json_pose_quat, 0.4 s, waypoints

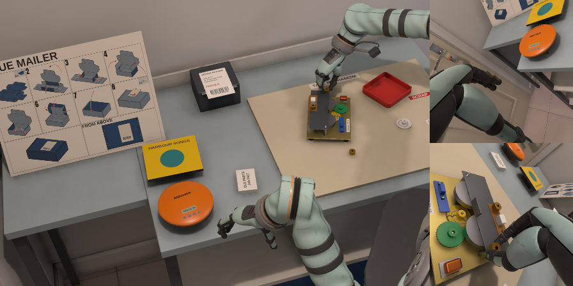R 409 -515 67, 0 -1 -100, 63 78 -1, 3, tips 14 30 104, 13 52 105, 6 37 53. L 391 102 194, 0 0 -100, -100 0 0, 81, tips 13 10 103, 18 -89 104, 3 -89 105. Base. Camera 84 775 1222, 33 -62 -71, -92 -39 -8
{"right": {"position": [0.409, -0.515, 0.067], "rotation": [0.002, 0.334, 0.943, -0.005], "gripper": 0.003, "thumb": [0.014, 0.030, 0.104], "index": [0.013, 0.052, 0.105], "middle": [0.006, 0.037, 0.053]}, "left": {"position": [0.391, 0.102, 0.194], "rotation": [0.000, -0.707, 0.707, 0.001], "gripper": 0.081, "thumb": [0.013, 0.010, 0.103], "index": [0.018, -0.089, 0.104], "middle": [0.003, -0.089, 0.105]}, "base": [0.000, 0.000, 0.000]}

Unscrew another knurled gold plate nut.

{"right": {"position": [0.410, -0.514, 0.068], "rotation": [0.001, 0.061, 0.998, -0.001], "gripper": 0.000, "thumb": [0.012, 0.037, 0.102], "index": [0.015, 0.041, 0.102]}, "left": {"position": [0.392, 0.103, 0.193]}}
